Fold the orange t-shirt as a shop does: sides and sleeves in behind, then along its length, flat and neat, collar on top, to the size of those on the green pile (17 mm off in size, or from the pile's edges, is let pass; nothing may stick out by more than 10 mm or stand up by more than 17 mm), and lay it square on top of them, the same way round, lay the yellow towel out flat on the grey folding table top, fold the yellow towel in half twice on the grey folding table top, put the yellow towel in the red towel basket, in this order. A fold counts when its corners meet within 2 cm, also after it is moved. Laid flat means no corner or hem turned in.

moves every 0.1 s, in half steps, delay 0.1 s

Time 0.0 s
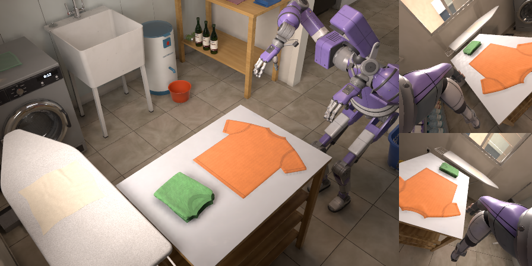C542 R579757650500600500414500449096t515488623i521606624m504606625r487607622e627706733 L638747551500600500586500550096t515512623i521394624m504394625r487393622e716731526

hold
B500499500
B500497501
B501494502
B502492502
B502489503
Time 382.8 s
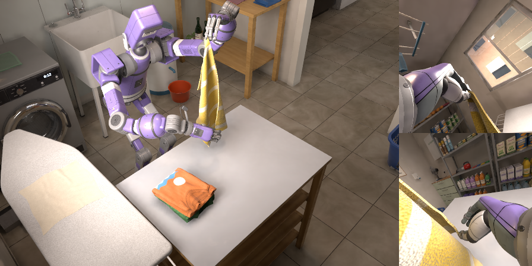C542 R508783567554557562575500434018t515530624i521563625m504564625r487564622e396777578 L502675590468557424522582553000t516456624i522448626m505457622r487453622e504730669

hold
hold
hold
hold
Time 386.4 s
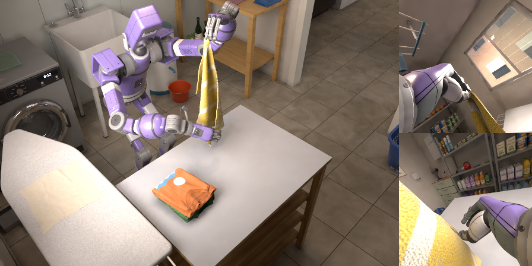C542 R508783567554557562575500434018t515530624i521563625m504564625r487564622e396777578 L502675590468557424522582553000t516456624i522448626m505457622r487453622e504730669

hold
hold
hold
hold
hold
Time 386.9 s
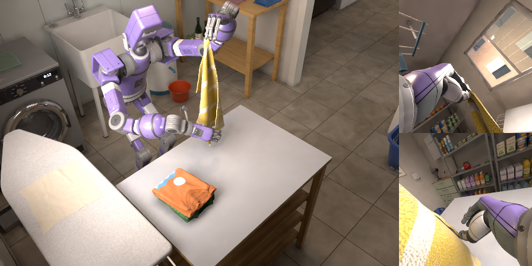C542 R508783567554557562575500434018t515530624i521563625m504564625r487564622e396777578 L502675590468557424522582553000t516456624i522448626m505457622r487453622e504730669

hold
hold
hold
hold
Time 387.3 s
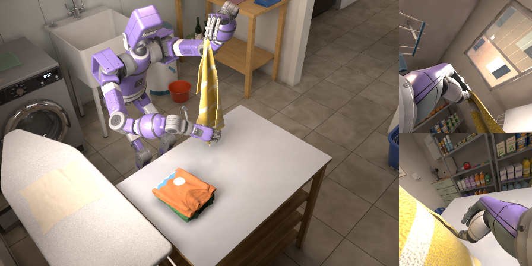C542 R508783567554557562575500434018t515530624i521563625m504564625r487564622e396777578 L502675590468557424522582553000t516456624i522448626m505457622r487453622e504730669

hold
hold
hold
hold
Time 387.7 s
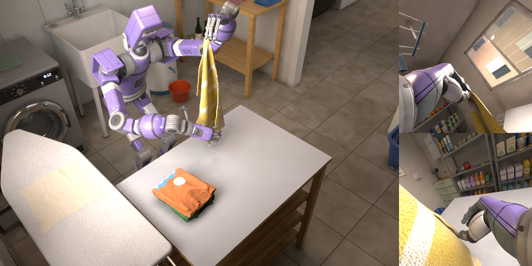C542 R508783567554557562575500434018t515530624i521563625m504564625r487564622e396777578 L502675590468557424522582553000t516456624i522448626m505457622r487453622e504730669

hold
hold
hold
hold
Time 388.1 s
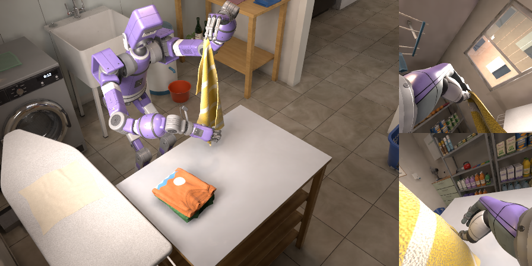C542 R508783567554557562575500434018t515530624i521563625m504564625r487564622e396777578 L502675590468557424522582553000t516456624i522448626m505457622r487453622e504730669

hold
hold
hold
hold
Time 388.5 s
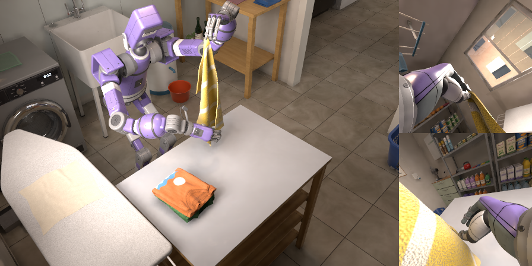C542 R508783567554557562575500434018t515530624i521563625m504564625r487564622e396777578 L502675590468557424522582553000t516456624i522448626m505457622r487453622e504730669

R500502482t500497500i500503500m500502500r500503500
R498502465t500492500i500509500m500508500r500508500
R497502459t500487500i500514500m500513500r501510500
R496502458t500484500i500516500m500516500r501512500
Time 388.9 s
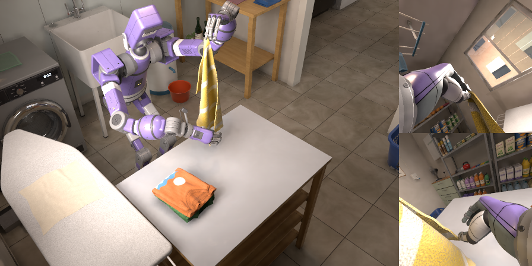C542 R508784562554557562575500434029t515525624i521569625m504569625r487569622e397776579 L502675590468557424522582553000t516456624i522448626m505457622r487453622e504730669

R496504458r500512500
R498502462
R499502476
hold
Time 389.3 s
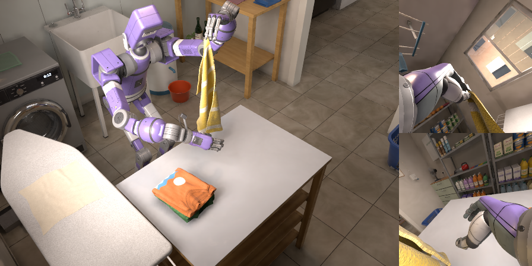C542 R507784554554557562576500434056t515512624i521582625m504582625r488583622e401773579 L502675590468557424522582553000t516456624i522448626m505457622r487453622e504730669

R500500500
hold
hold
hold
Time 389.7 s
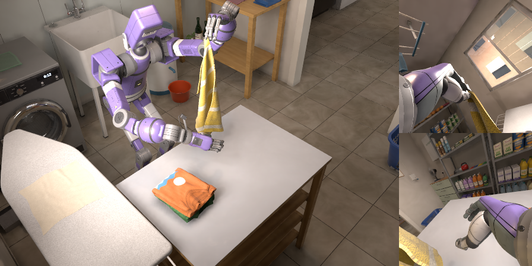C542 R507784553554557562575500434056t515511624i521583625m504583625r487583622e401773579 L502675590468557424522582553000t516456624i522448626m505457622r487453622e504730669

hold
hold
hold
hold
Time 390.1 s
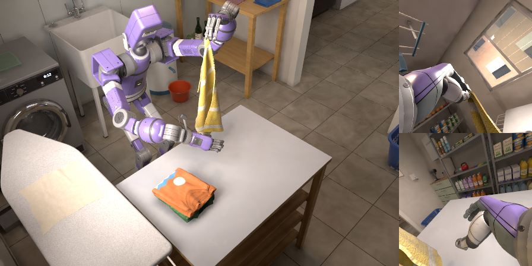C542 R507784553554557562575500434056t515511624i521583625m504583625r487583622e401773579 L502675590468557424522582553000t516456624i522448626m505457622r487453622e504730669

hold
hold
hold
hold
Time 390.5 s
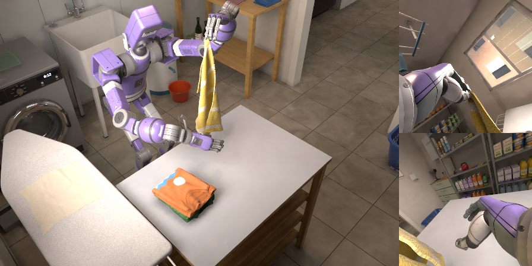C542 R507784553554557562575500434056t515511624i521583625m504583625r487583622e401773579 L502675590468557424522582553000t516456624i522448626m505457622r487453622e504730669

hold
hold
hold
hold
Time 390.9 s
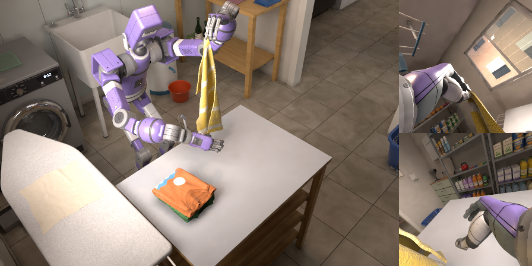C542 R507784553554557562575500434056t515511624i521583625m504583625r487583622e401773579 L502675590468557424522582553000t516456624i522448626m505457622r487453622e504730669

hold
R498514506
R496526515
R496532517
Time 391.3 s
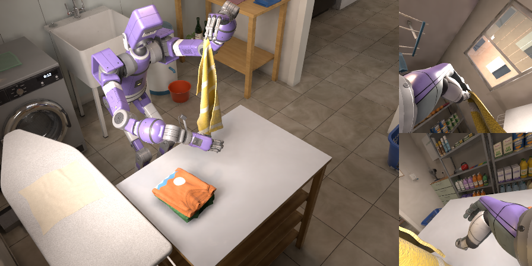C542 R507786554554558562575500434056t515511624i521583625m504583625r487583622e401774579 L502675590468557424522582553000t516456624i522448626m505457622r487453622e504730669

R496532517
R495534516
R496532517e484516500
R502520520
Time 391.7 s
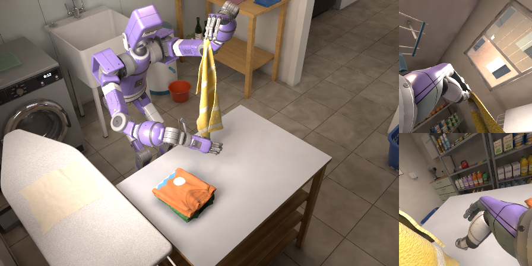C542 R506793558554558562575500434056t515511624i521583625m504583625r487583622e398779580 L502675590468557424522582553000t516456624i522448626m505457622r487453622e504730669

R508512522
R511506522
R511506524
R512506523
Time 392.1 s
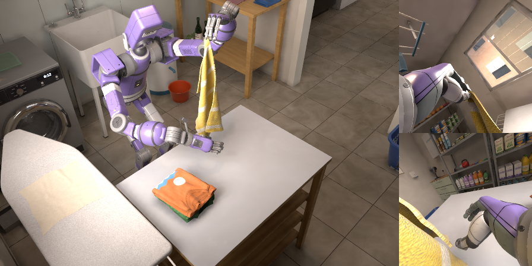C542 R508796563554557562575500434056t515511624i521583625m504583625r487583622e396781580 L502675590468557424522582553000t516456624i522448626m505457622r487453622e504730669

R511504522
R507502514
R503502505
hold
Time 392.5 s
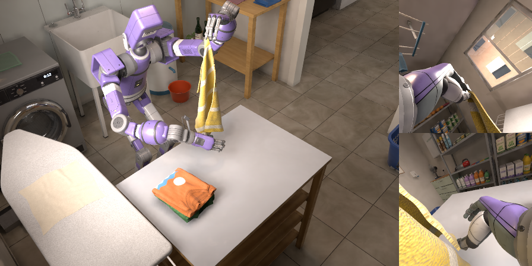C542 R510797567554557562575500434056t515511624i521583625m504583625r487583622e397782581 L502675590468557424522582553000t516456624i522448626m505457622r487453622e504730669

hold
hold
hold
hold
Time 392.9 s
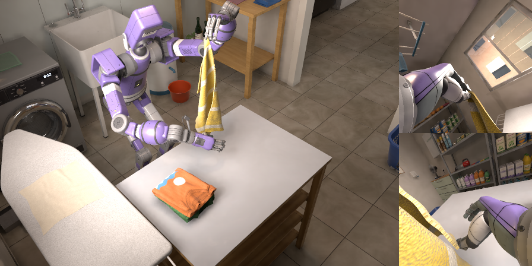C542 R510797567554557562575500434056t515511624i521583625m504583625r487583622e397782581 L502675590468557424522582553000t516456624i522448626m505457622r487453622e504730669

hold
hold
hold
hold
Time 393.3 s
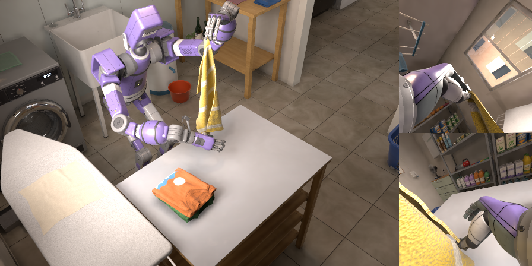C542 R510797567554557562575500434056t515511624i521583625m504583625r487583622e397782581 L502675590468557424522582553000t516456624i522448626m505457622r487453622e504730669

hold
hold
hold
hold
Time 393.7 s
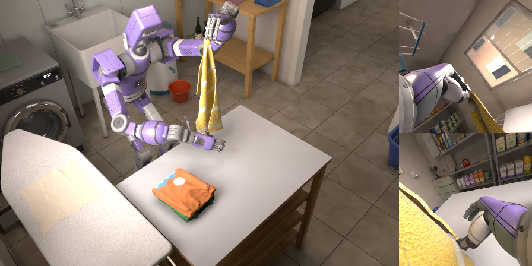C542 R510797567554557562575500434056t515511624i521583625m504583625r487583622e397782581 L502675590468557424522582553000t516456624i522448626m505457622r487453622e504730669

hold
hold
hold
hold
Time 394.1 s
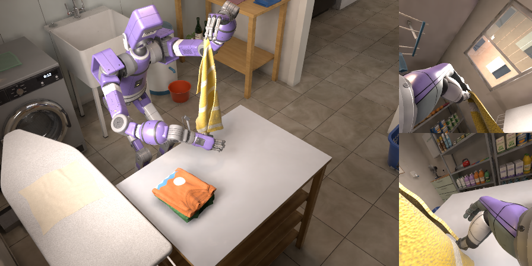C542 R510797567554557562575500434056t515511624i521583625m504583625r487583622e397782581 L502675590468557424522582553000t516456624i522448626m505457622r487453622e504730669

hold
hold
hold
hold
